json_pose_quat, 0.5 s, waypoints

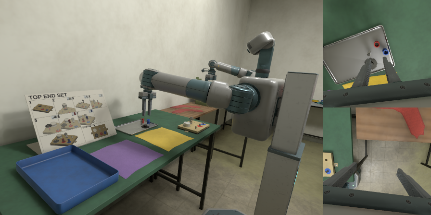R 589 -520 232, 0 0 -100, 0 -100 0, 128. L 738 122 88, -1 0 -100, -9 -100 0, 37. Base. Camera -190 1039 448, 63 -74 -23, -74 -66 8
{"right": {"position": [0.589, -0.520, 0.232], "rotation": [0.000, -1.000, 0.000, 0.001], "gripper": 0.128}, "left": {"position": [0.738, 0.122, 0.088], "rotation": [0.000, 0.999, -0.044, -0.003], "gripper": 0.037}, "base": [0.000, 0.000, 0.000]}

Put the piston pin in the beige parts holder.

{"left": {"position": [0.760, 0.148, 0.069], "rotation": [-0.003, 0.999, -0.047, 0.000]}}
